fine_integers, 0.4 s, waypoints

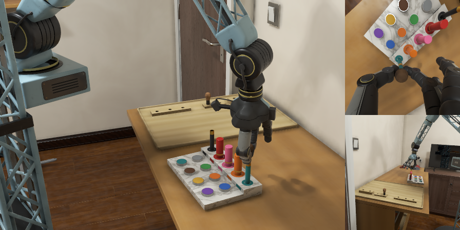R 397 -564 127, 10 7 -99, 89 44 13, 7, tips 0 -20 174, 30 94 176, 0 10 177, -30 94 176. Camera -374 -1220 690, 56 72 -41, 78 -63 -4
39748,-56423,12653,16317,26203,1818,696,0,-2024,17380,3034,9396,17599,0,1002,17686,-3034,9448,17607

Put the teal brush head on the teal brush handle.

39745,-56318,10903,16366,26262,2208,0,0,962,15891,3034,9405,17591,0,-3706,14402,-3034,9411,17623
